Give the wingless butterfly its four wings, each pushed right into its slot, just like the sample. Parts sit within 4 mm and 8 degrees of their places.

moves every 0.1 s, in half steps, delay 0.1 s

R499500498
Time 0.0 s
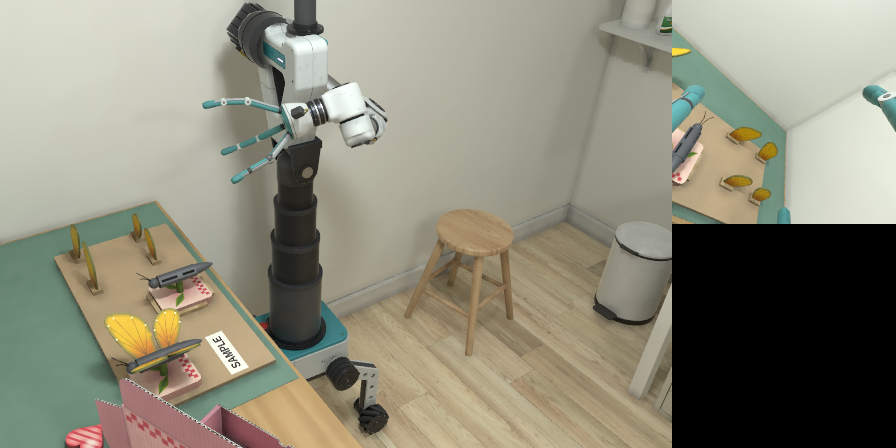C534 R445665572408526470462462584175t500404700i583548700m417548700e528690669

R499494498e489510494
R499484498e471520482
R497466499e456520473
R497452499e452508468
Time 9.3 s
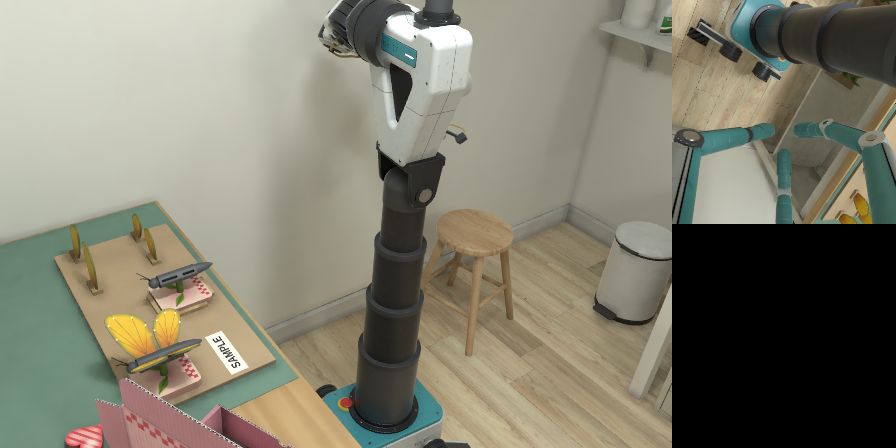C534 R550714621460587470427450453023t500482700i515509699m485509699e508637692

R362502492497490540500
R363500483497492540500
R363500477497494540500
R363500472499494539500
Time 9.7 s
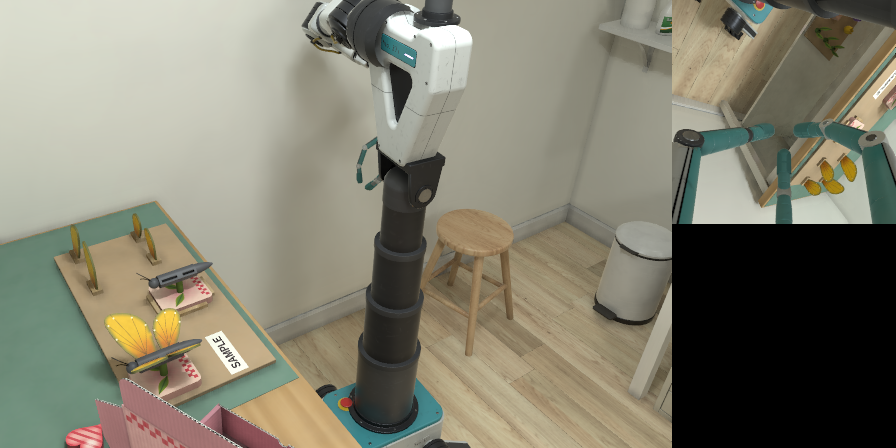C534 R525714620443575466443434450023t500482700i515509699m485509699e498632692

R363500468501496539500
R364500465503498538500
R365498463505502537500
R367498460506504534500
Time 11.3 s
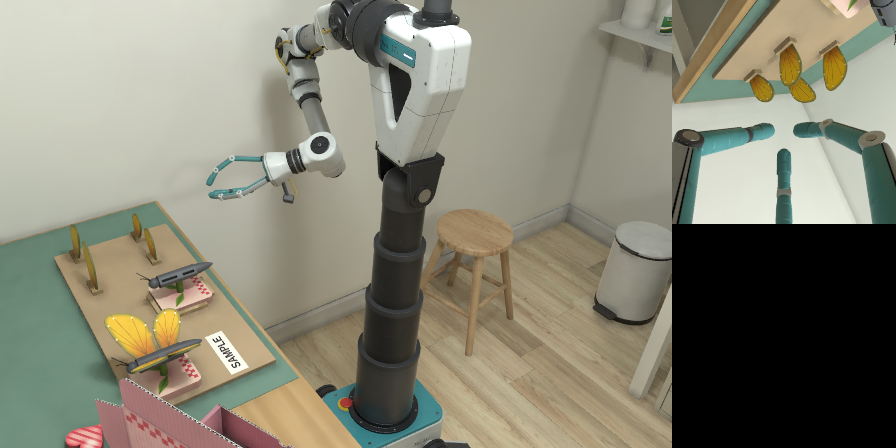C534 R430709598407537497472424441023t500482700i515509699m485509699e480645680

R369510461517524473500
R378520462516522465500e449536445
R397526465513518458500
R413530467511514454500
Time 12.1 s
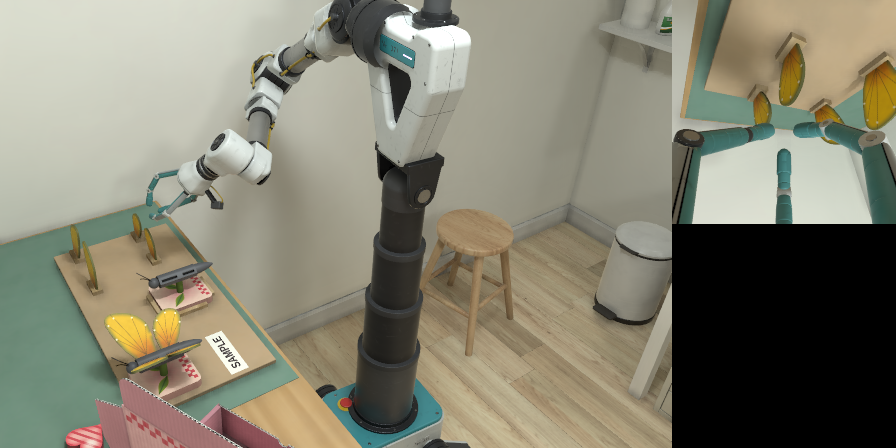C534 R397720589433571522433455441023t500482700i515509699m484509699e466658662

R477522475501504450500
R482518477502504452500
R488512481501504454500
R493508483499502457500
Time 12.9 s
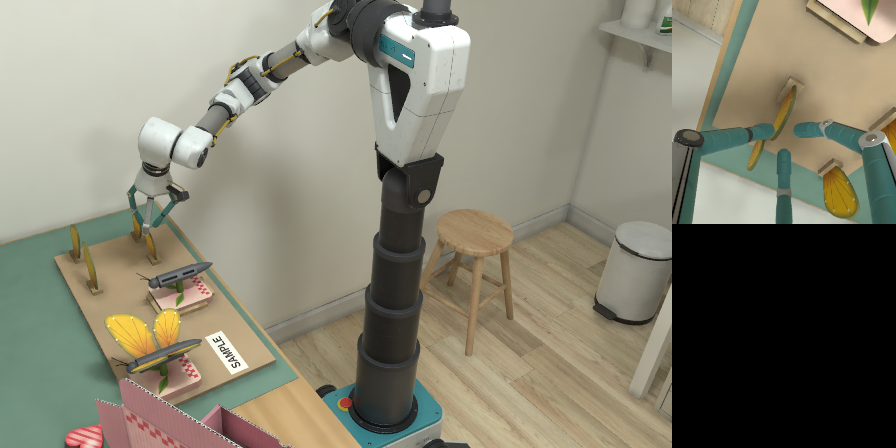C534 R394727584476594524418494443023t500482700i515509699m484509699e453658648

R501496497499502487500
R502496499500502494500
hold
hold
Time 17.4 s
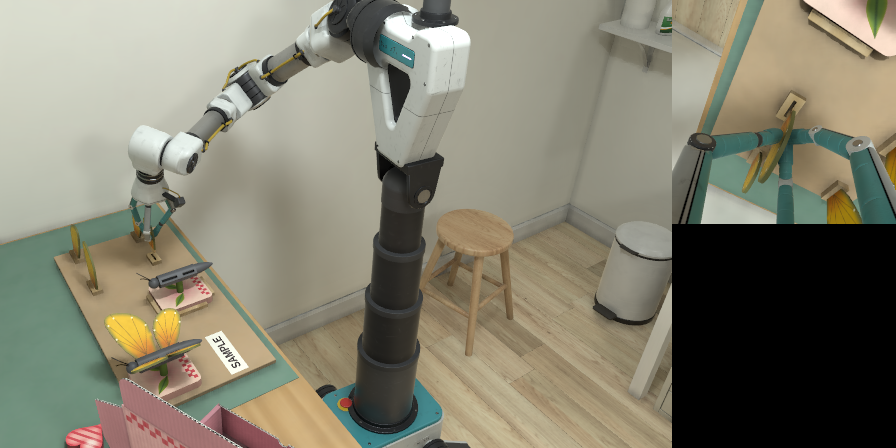C534 R394733583483596524418500443000t500493699i504504699m496504698e453660645

hold
hold
R503486497500506496500
R505476496499514492500
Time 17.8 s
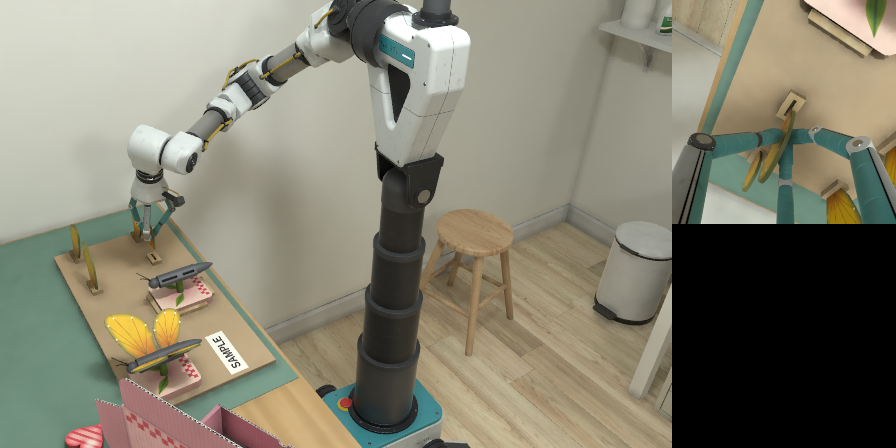C534 R394733583483596524418500443000t500493699i504504699m496504698e452660645

R505468491499522487500
R507472491498528484500e480494478
R509476490498532479500e473486477
R507480491496536476500e467474479
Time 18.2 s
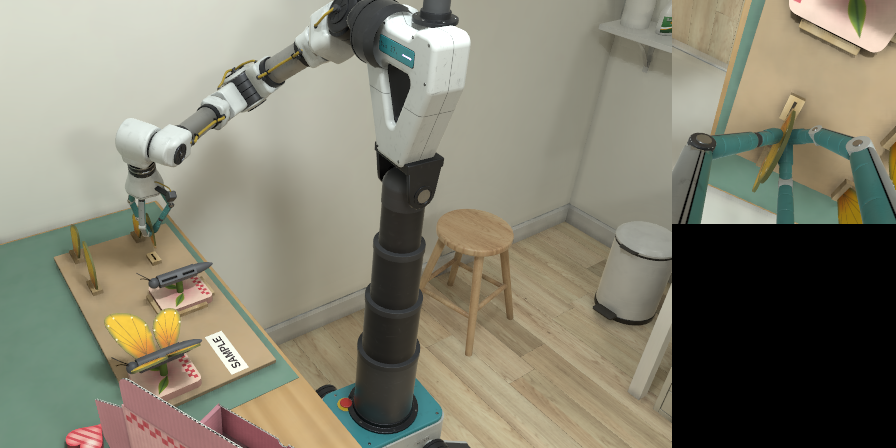C534 R396729582494597524411506454000t500493699i504504699m496504698e451659642

R508482488496538474500e464464480
R508484488496540474500e462456486
R511484489496540474500e463452489
R511484489496540474500e466454490
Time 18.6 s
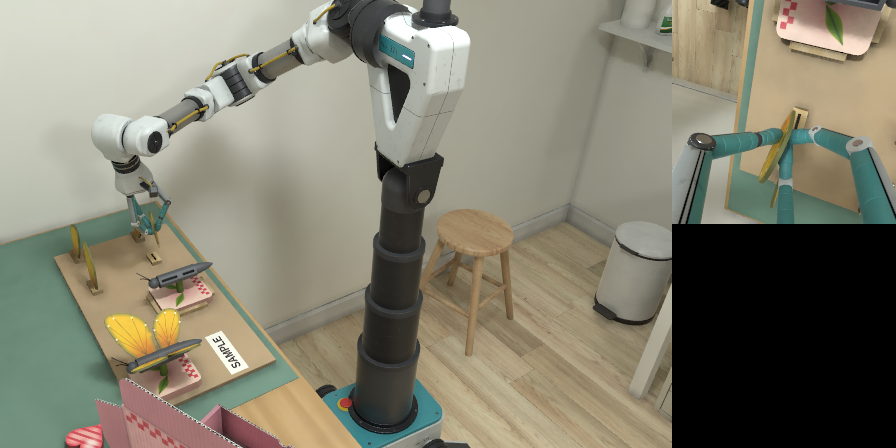C534 R398726580513597521405519475000t500493699i504504699m496504698e445654638

R511486489496540474500e472462490
R512488488496540476500i479485488m520485489e476466490
R512488488496542476500e483478490
R512488488496542476500e489488489
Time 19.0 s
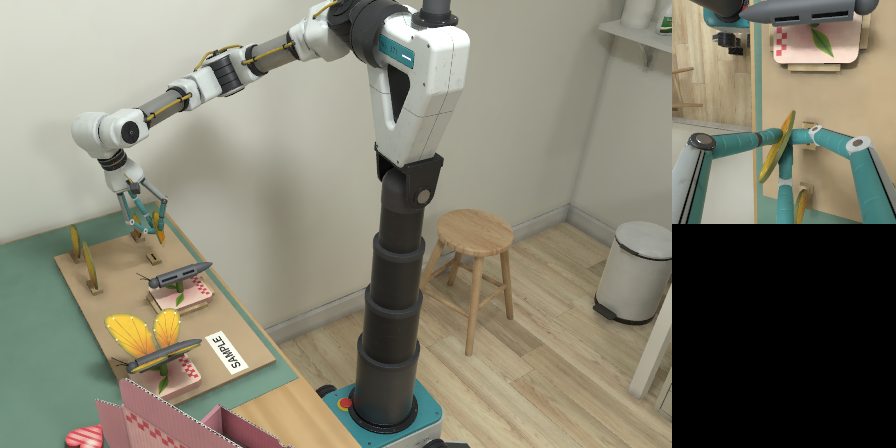C534 R400724578532594514406533496000t500493699i504504699m496504698e439648637

R514490488496542474500
R514492488494540474500e492494490
R516494487494540474500e491488495
R515494489496540476500e493488499
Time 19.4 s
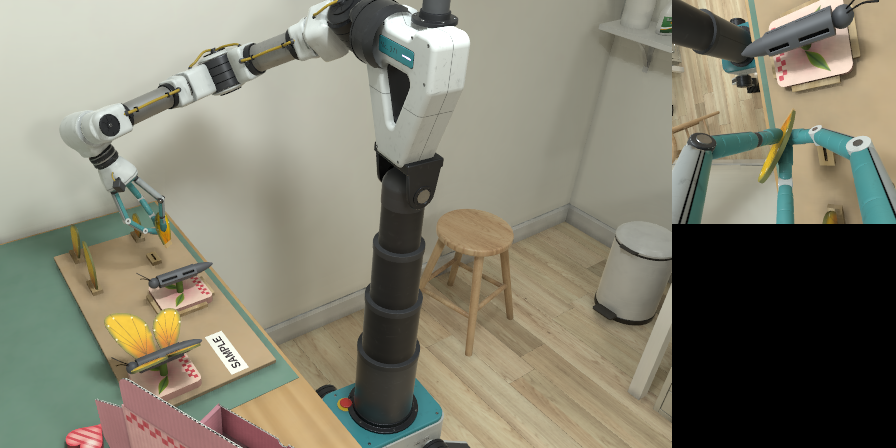C534 R403723575548588502413547518000t500493699i504504699m496504698e438646635

R517494489496540476500
R517494489496540474500
R517496489496540474500
R517498489496540474500
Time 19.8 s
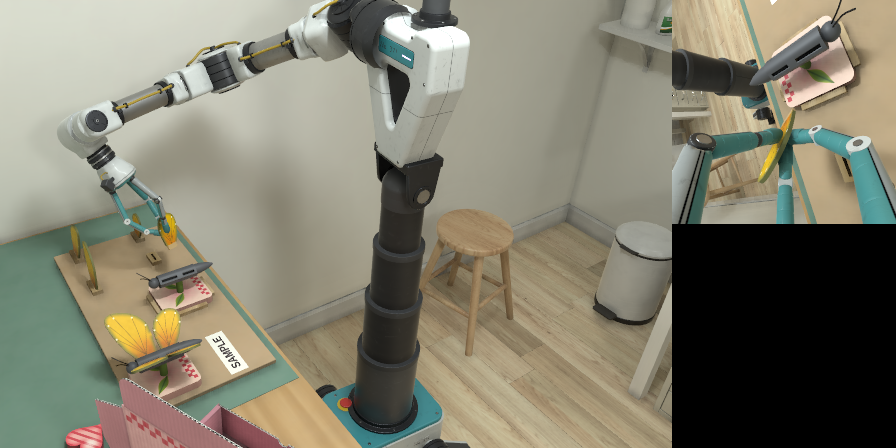C534 R406722572559580487427559535000t500493699i504504699m496504698e437645635

R517500489496540476500
R517502489496538476500
R517502489495536478500
R519502488496532480500
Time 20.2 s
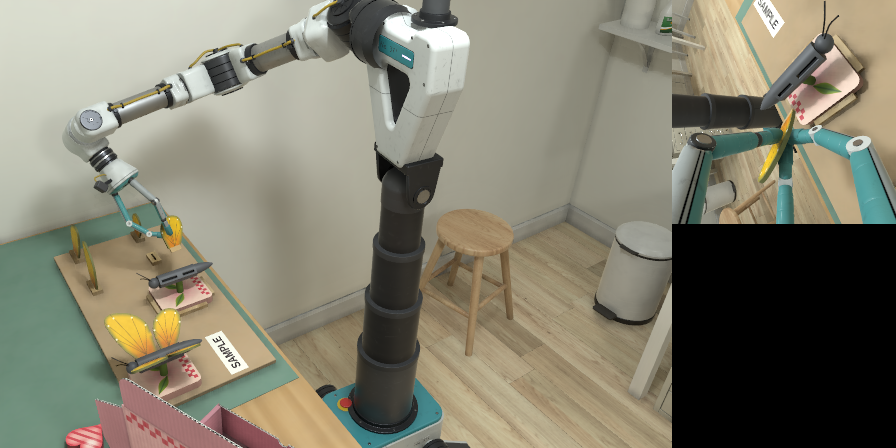C534 R409722569565570471447570548000t500493699i504504699m496504698e439647637

R519504488498528484500
R520508485498522486500
R521514483498516490500
R520516481498510494500
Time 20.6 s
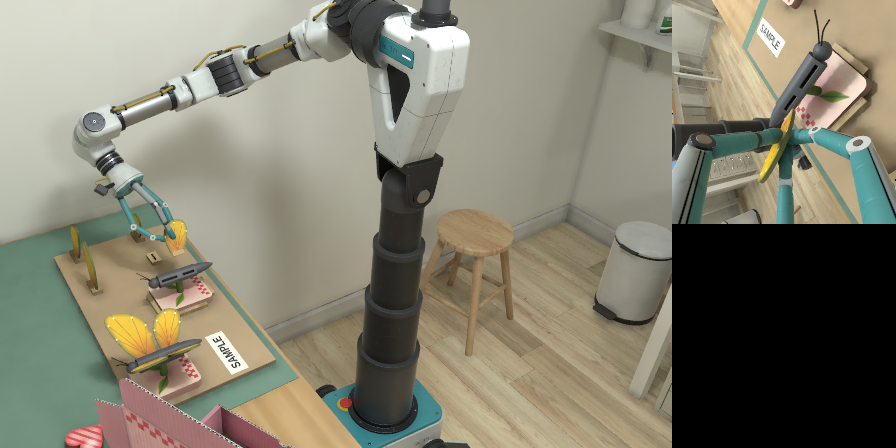C534 R412723566566563459462575554000t500493699i504504699m496504698e441649639

R515512485m520484489
hold
hold
hold
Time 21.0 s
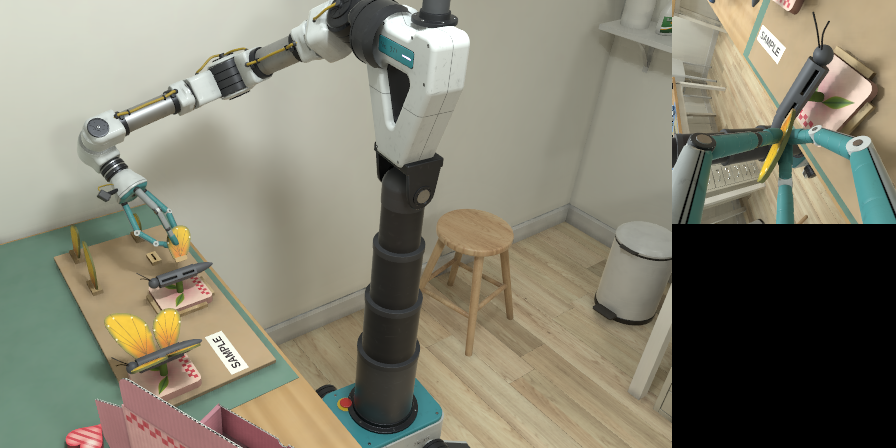C534 R414725564566562457465576555000t500493699i504504699m496504698e442651639

R507504495
R510510492500498500500
R511512489
R511510489
R511508489
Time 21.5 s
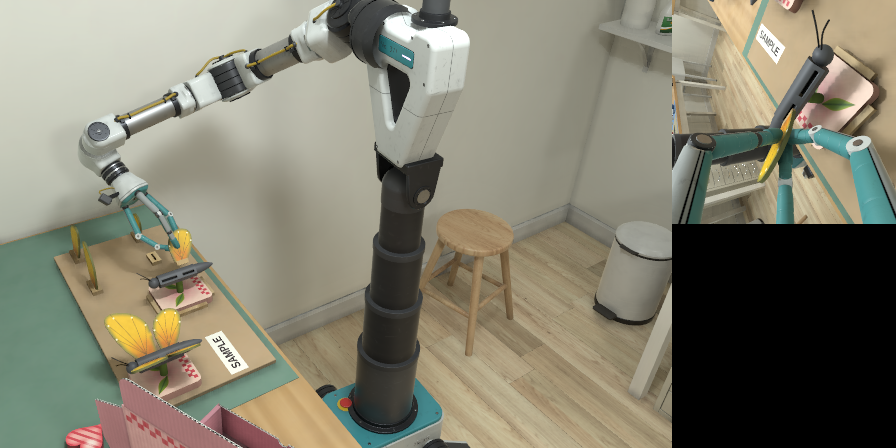C534 R415726563566561457465576554000t500493699i504504699m496504698e442652638

R510506492
R510506492500500500500
R508508492499500498500
R508510492496500495500
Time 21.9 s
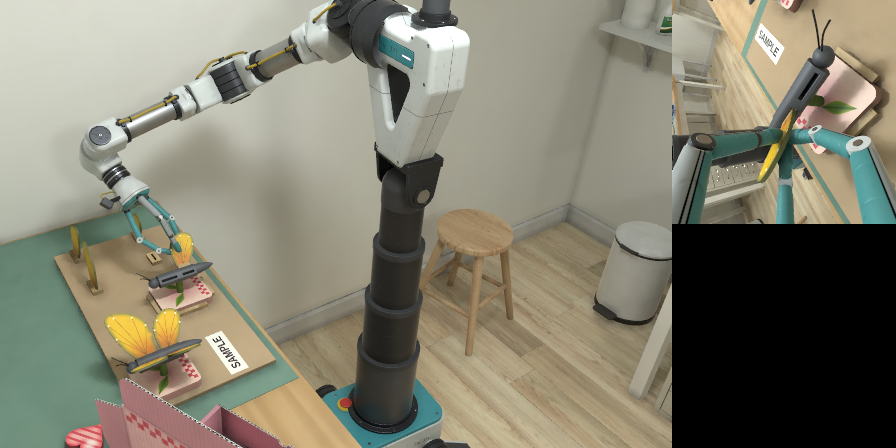C534 R416728561567561457465576554000t500493699i504504699m496504698e443652637

R506512493491500495500
R507510495491500493500
R507510495491500495500
R506504498494500496500
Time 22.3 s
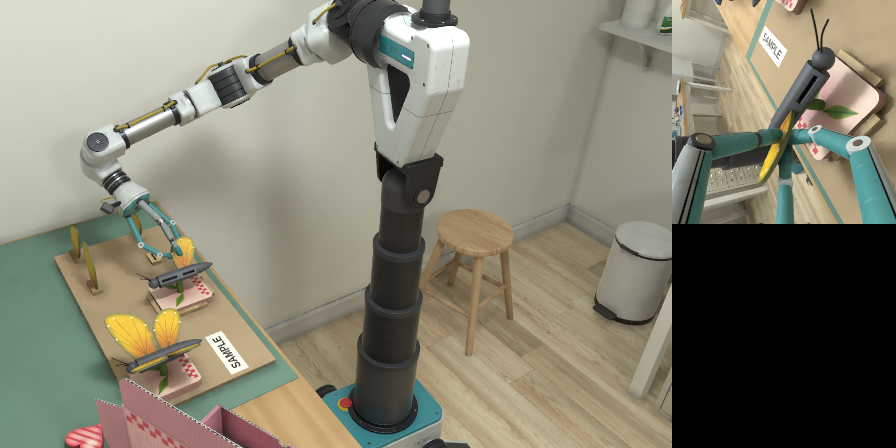C534 R416730560569557455467580551000t500493699i504504699m496504698e443654635

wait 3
Rt501515494i485489492m515488492
Rt500505499i495496498m505496498
Rt500499500i501500500m499500500
R507500495t500499500i501501500m499501500
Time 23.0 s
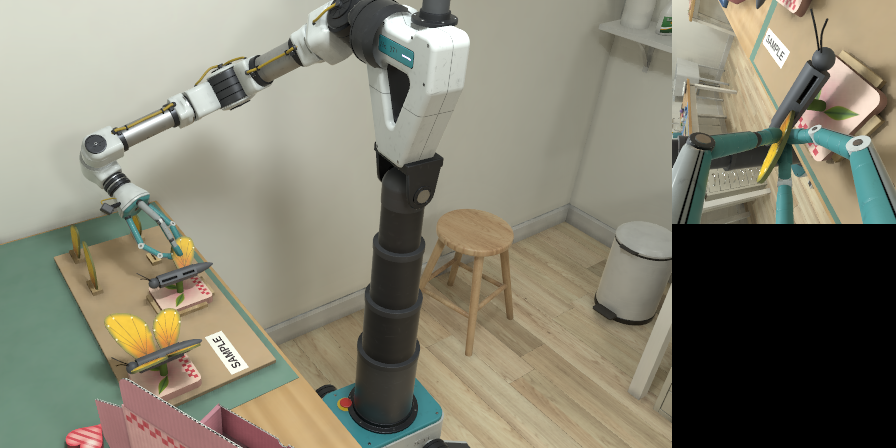C534 R416730561569555454468581549000t500492699i504504699m496504698e443655633

Rt500499500i501501500m499501500
Rt500499500i502501500m498501500
Rt500495500i506503500m495502500
Rt500489499i512506500m489505500
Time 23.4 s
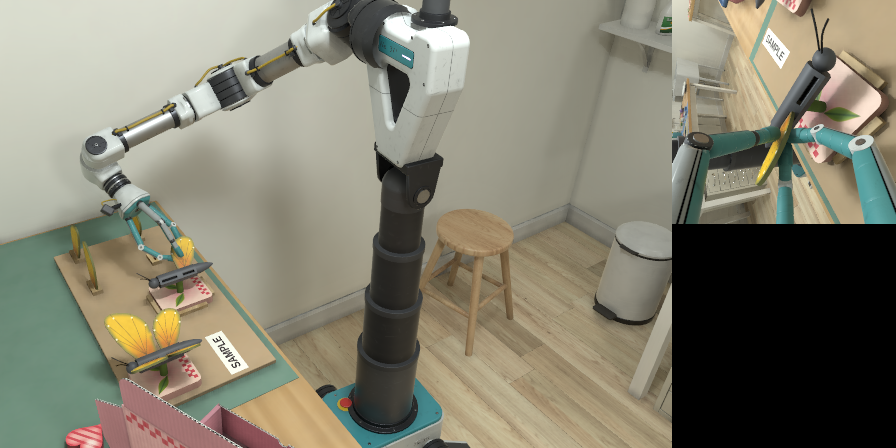C534 R417731560569555454468581549005t500489700i506505699m494505699e443655633

Rt500490500m489505501
hold
Rt500499500
hold
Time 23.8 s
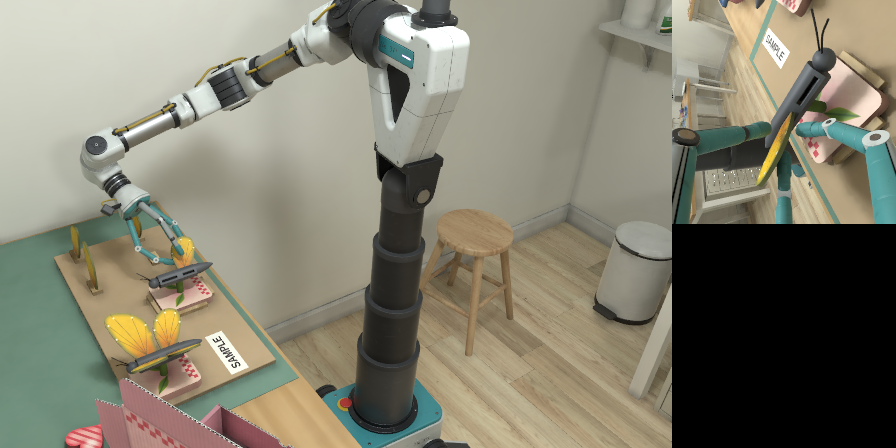C534 R417731560569555454468581549029t500478700i518511699m482510699e443655633

R501496502
R494486511
R485474526
R474458541
R464448549501498502500
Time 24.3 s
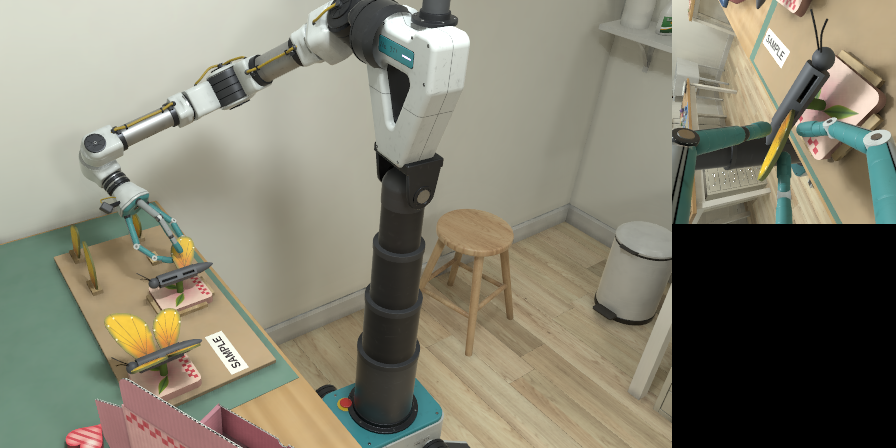C534 R415729562569555454468581549030t500479699i518511699m482511700e442654634

R454450541502488510500
R448458521503476518500
R453470502504466524500
R459478489505462528500t500502500i499499500m502498500
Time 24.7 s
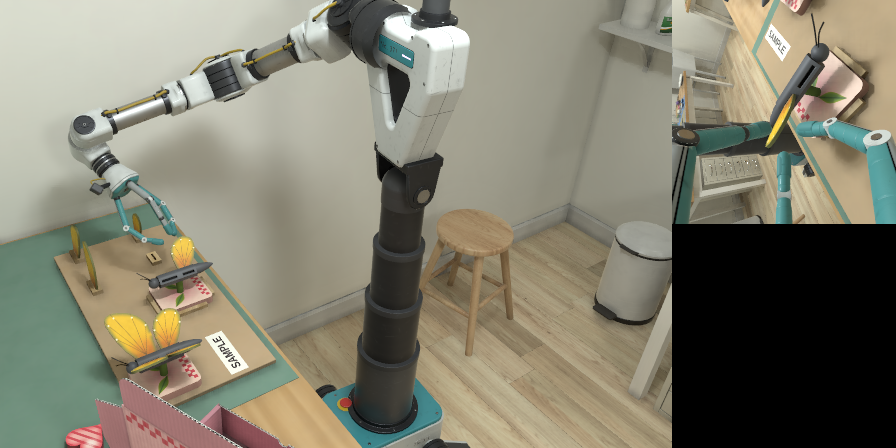C534 R408722569569559458462579548030t500479699i518511699m482511700e439650634

R466482486506460530500i498498500m503498499
R468486485506460530500t500508498i490494497m511494496
R469486483506460530500t500502500i498499500m501500500
R470488480506460530500t500506498i494496498m507496498
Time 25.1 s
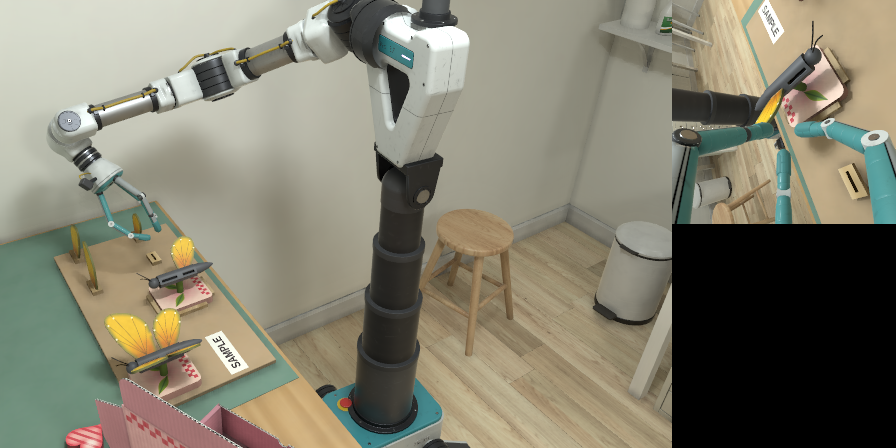C534 R400720569566571475440570539021t500482699i515509698m486508698e434646625

R469488478506460530500t500497501i504502502m496502502e481478460
R469490478505460528500e484476461
R467490479503462529500m495503502
R469490478503462529500
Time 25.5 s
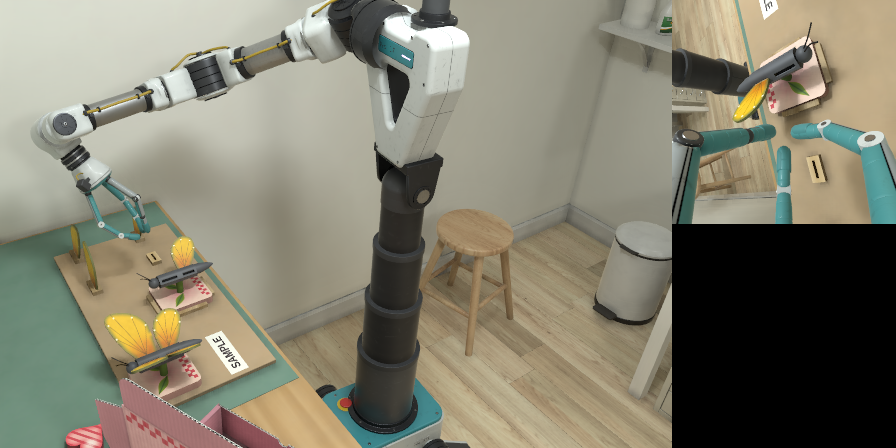C534 R394719566557582492422557525020t500483699i514508699m486508699e431643619

R469492478504462531500
R470492475506460530500
R471494477506460530500
R470492475506460530500
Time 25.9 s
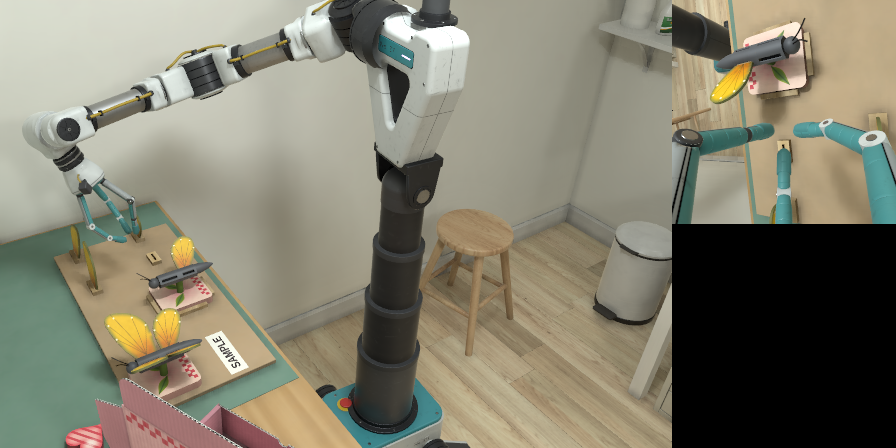C534 R387719564543590505410543507023t500482699i515509699m485509699e430641615

R473494477503462529500
R474494478503462529500
R476496480503462529500
R476496480504460531500
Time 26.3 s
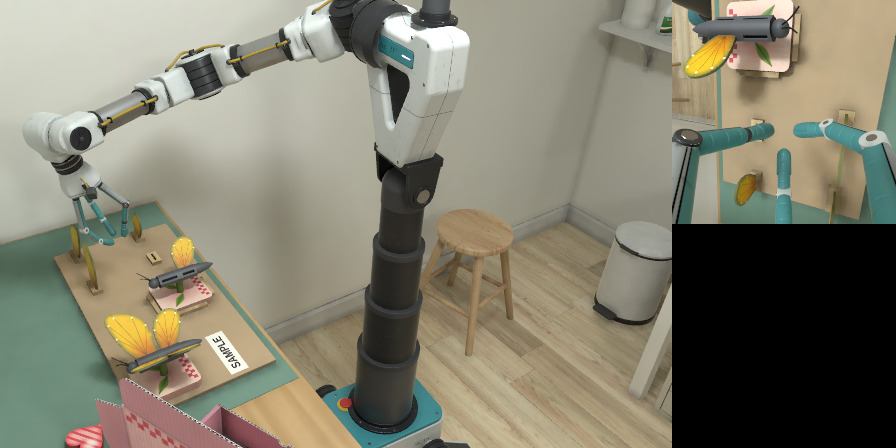C534 R380719561525596515405527486023t500482699i515509699m485509699e429640613

R479498481504462531500
R480500482505462528500
R480502484504464526500
R482502484504466524500
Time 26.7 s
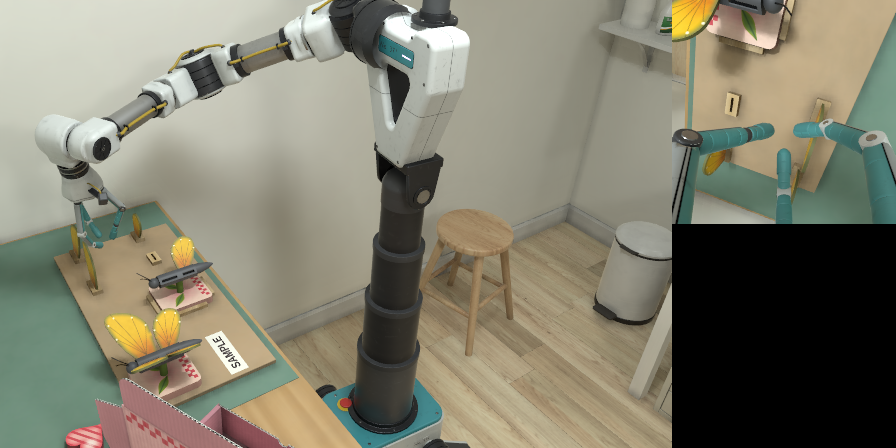C534 R375719558504598521407511465023t500482699i515509699m485509699e429640614

R483504485503472523500
R484506487504476520500
R487514490502482514500
R487520490502486510500
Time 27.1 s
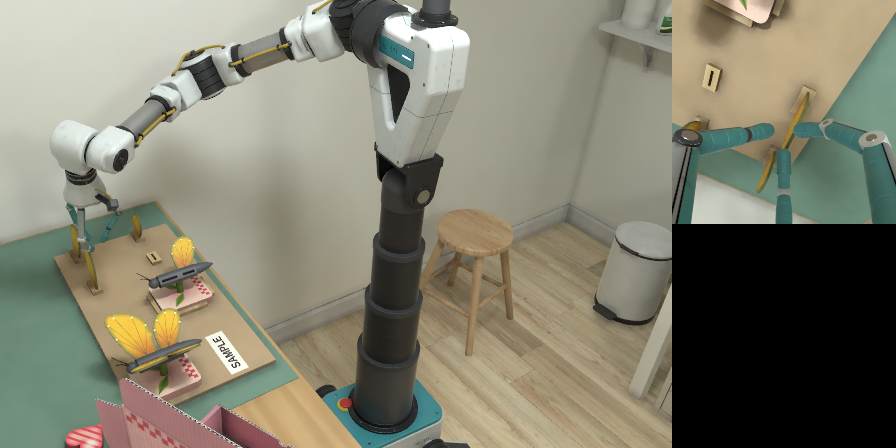C534 R370720556487596523414500449023t500482699i515509699m485509699e430641616

R493516494500492506500
hold
hold
hold
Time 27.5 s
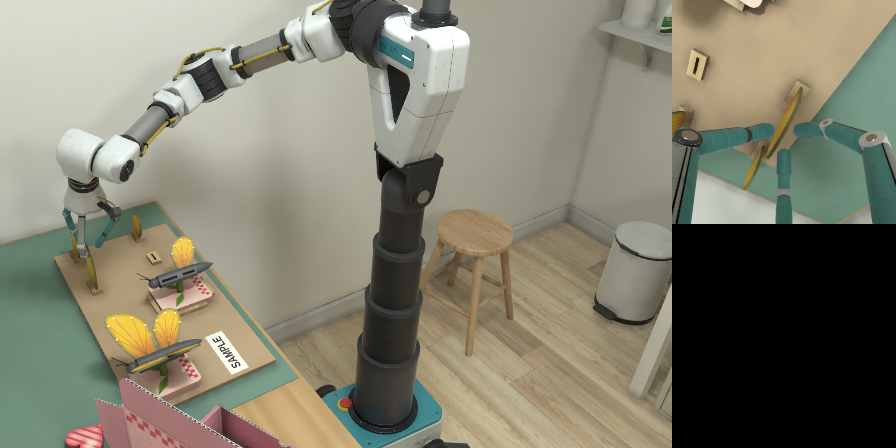C534 R367723555481596523417497444023t500482699i515509699m485509699e430642615

R501512497500498500500
R500530496498498501500t500502500i498499500m502499500
R498550496i496498499m504498499e505516487
R498558496t500508497i489494496m511493496e506518484
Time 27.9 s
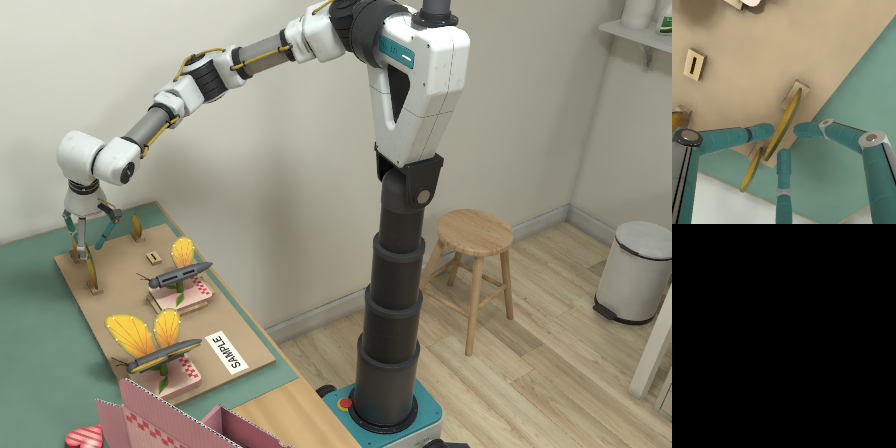C534 R367725554481596522418497444023t500482699i515509699m485509699e431643615

R498558496t500501500i499499500m501499500e508518482
R501554497t500506499i493496498m507496498
R501544497t500497502i505503502m495503502
R502534499
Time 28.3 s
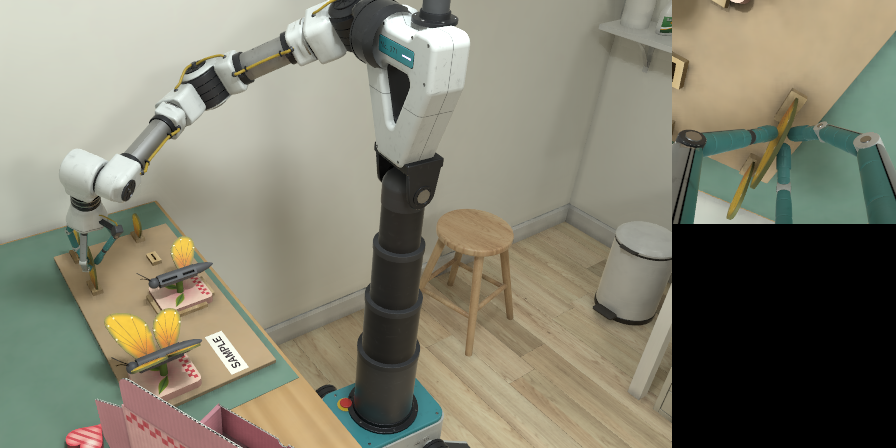C534 R366735554481596522418497443010t500487698i509505698m491505698e432646612

R502520499i506503502
hold
hold
Rt500503500i498499500m502499500
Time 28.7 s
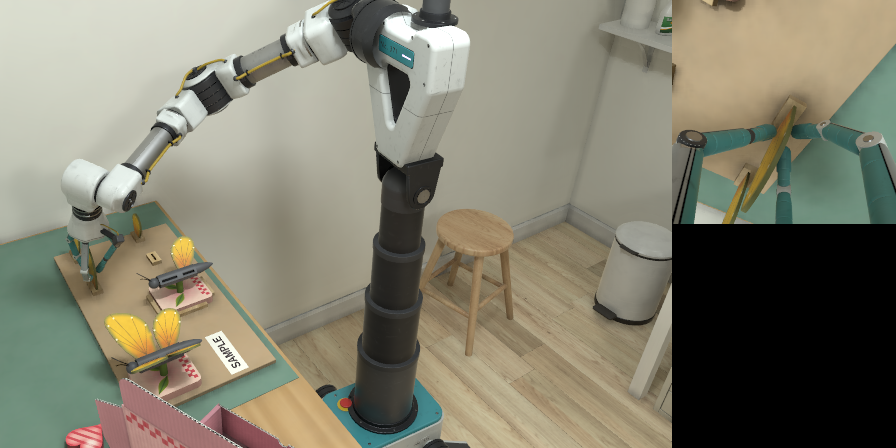C534 R366740554481596522418496443017t500485699i513508699m488507699e433648610

Rt500505500i496498500m503498500
Rt500505500m503498500
Rt500505500i496498500m503498500
Rt500505500i496498500m503498500
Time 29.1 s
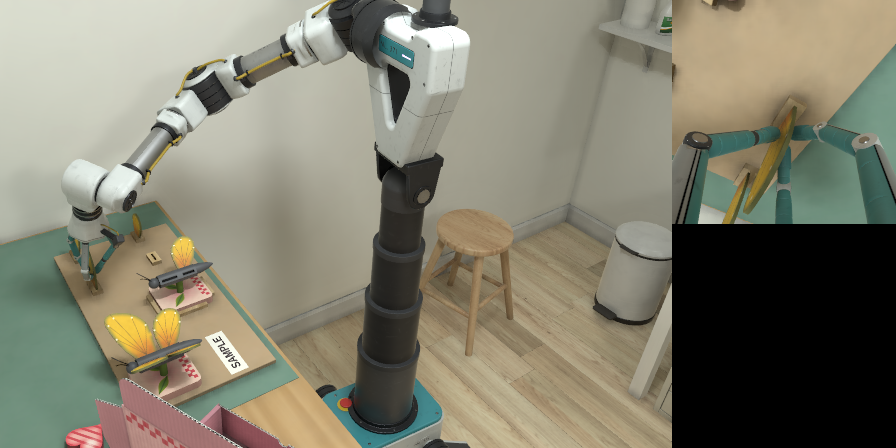C534 R366740554481596522418496443009t500490700i510506699m490505699e433648611

R504496498t500501500i496497500m504498500
Rt500499500i496497500m499500500
Ri495496500
Rt500503499i498498499m502499499
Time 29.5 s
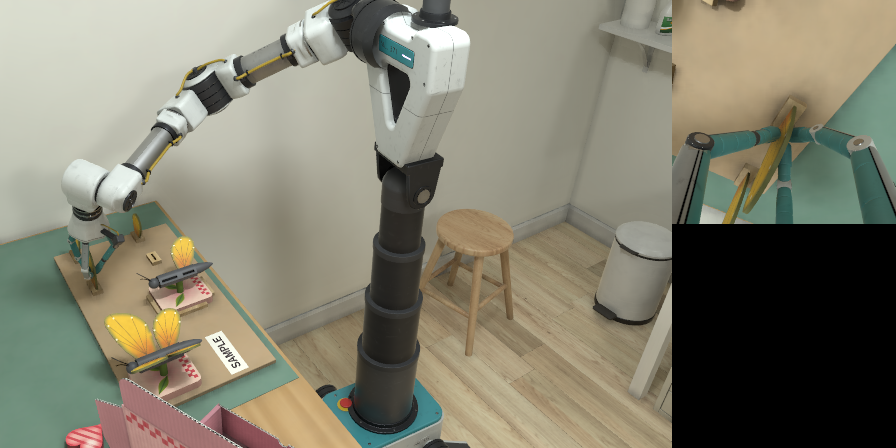C534 R366740554481596522418496443006t500489700i506504700m492505699e433648611

Rt500511496i491494495m512493496
Rt500518493i483489490m520488491
Rt500521491i477485487m522486489
hold
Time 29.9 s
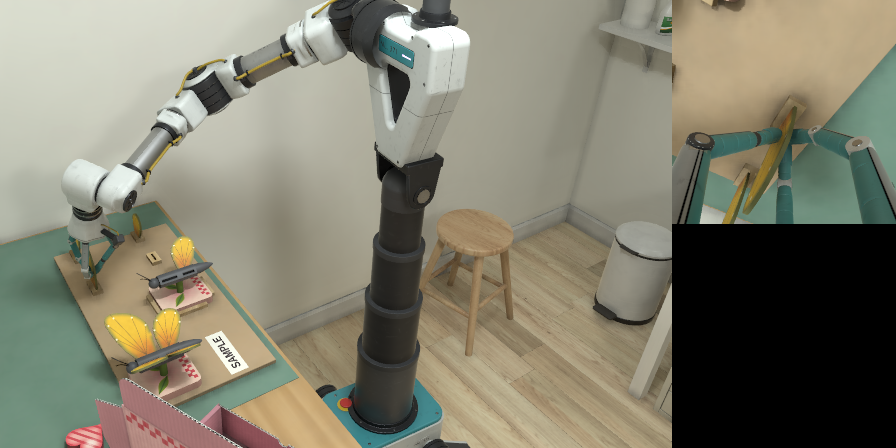C534 R366740554481596522418496443000t500492699i504504699m495504698e433648611

R502490499t500519492i479486488m521487489
R503480501t500518493i479486489
R503470501
R504464500
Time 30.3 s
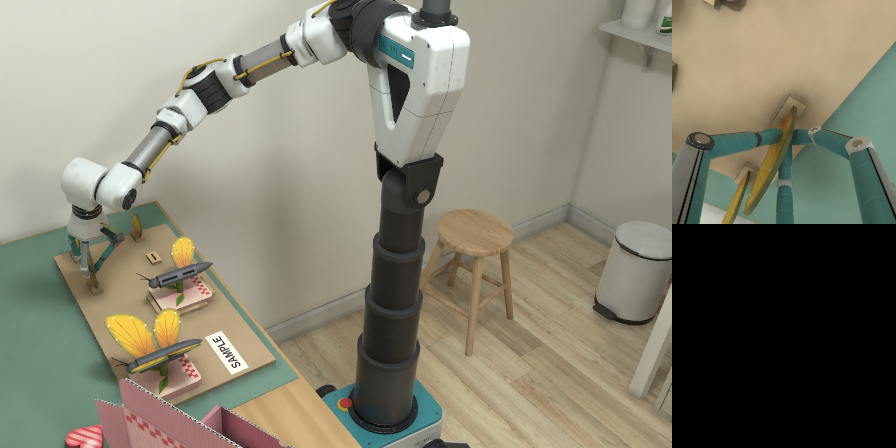C534 R366738554481596522418496443000t500492699i503504699m495504698e433648611

R504462500
R504464498
R504474498
hold
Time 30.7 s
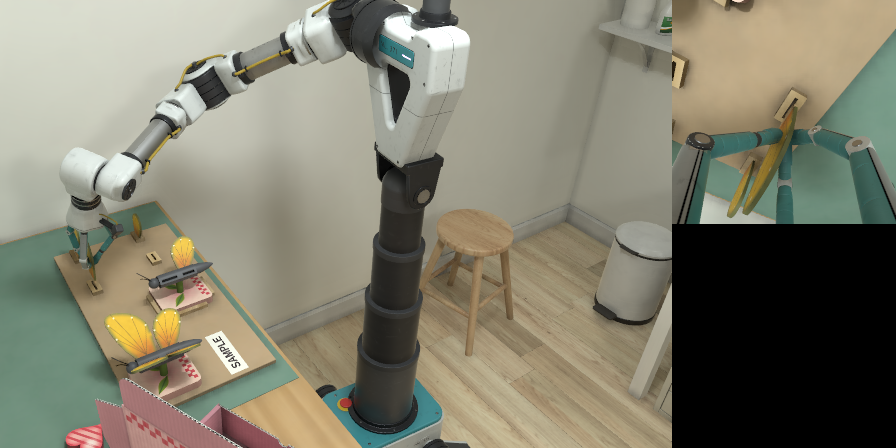C534 R366733554481596522418496443000t500492699i503504699m495504698e432646613

hold
hold
hold
R509478496504494500500
R518462492508488499500
